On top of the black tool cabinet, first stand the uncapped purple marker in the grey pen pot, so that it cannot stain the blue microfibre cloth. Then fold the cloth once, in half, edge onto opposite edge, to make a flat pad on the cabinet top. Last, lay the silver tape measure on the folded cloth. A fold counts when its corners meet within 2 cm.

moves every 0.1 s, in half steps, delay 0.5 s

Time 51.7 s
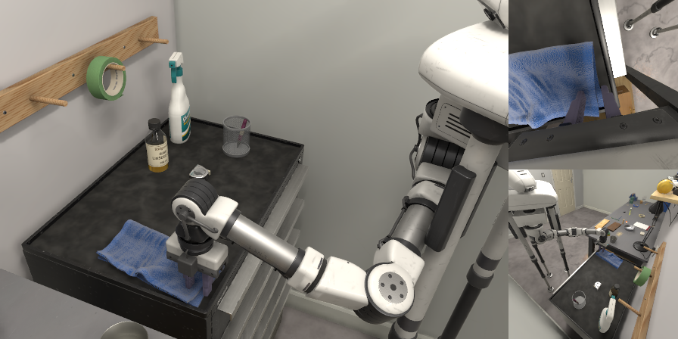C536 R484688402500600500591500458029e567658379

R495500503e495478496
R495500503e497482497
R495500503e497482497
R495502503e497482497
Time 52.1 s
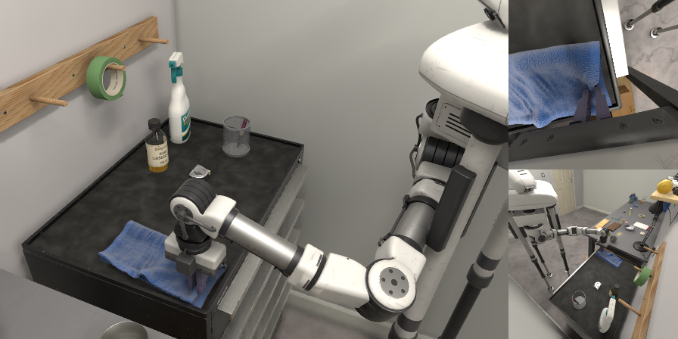C536 R483688403500600500591500458009e566655378

hold
hold
hold
hold
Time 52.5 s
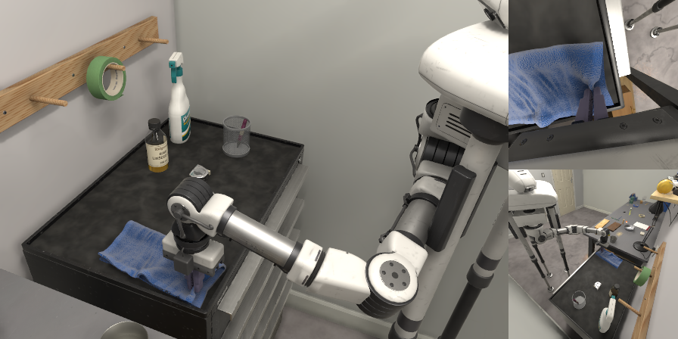C536 R482688403500600500591500458004e566651378

Re499516504
R498500499e494528510
Re492538515
R500498500500498500500
R503494500
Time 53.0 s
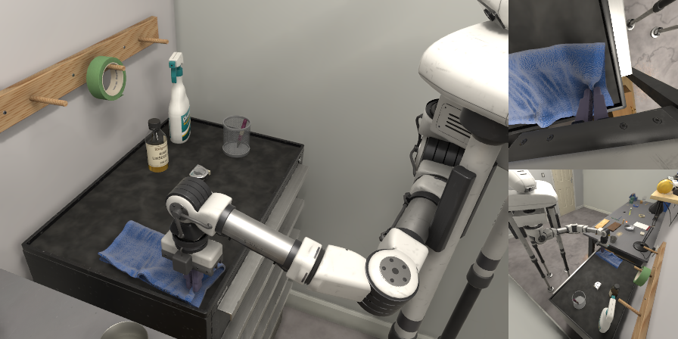C536 R481688404500600500591500458004e566649377

R506488500498496499500
R510484501498494499500
R511486502500490500500
R513494503500488500500
